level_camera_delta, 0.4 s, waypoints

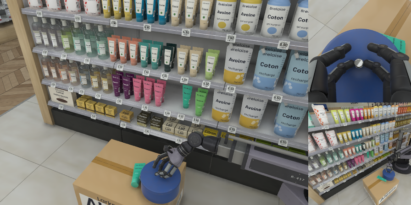R 20 932 812, -70 70 -16, -21 1 98, 29, tips 18 -23 147, 18 22 146, -18 14 145, -18 -18 145. Camera 1353, 0 55 84, 100 0 0

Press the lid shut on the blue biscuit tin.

R500453500500500500501t500500499i500500500m500489495r500511496
